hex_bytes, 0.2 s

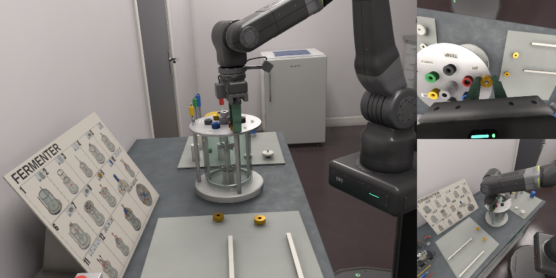R 47 294 948, 0 100 0, 15 0 -99, 27. Base. Camera 512, -3 32 95, 100 8 0

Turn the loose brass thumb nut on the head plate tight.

8008008007FE7FFA17D8F800800800
